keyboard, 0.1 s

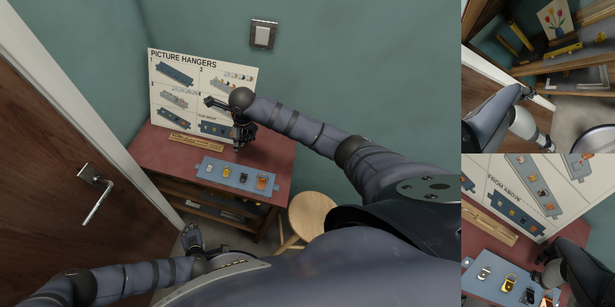R 24 593 404, -12 88 -46, 31 47 82, 4, tips 15 33 124, 15 61 126, 6 44 74, -10 40 66, -21 39 60. L -130 895 138, 0 100 0, 37 0 -93, 96, tips 15 12 123, 21 -106 124, 4 -106 125, -13 -107 122, -28 -104 102. Base. Head -21 57. Camera 1536, 0 84 54, 100 0 0

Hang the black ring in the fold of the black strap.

R> a21 r1 w10 i2
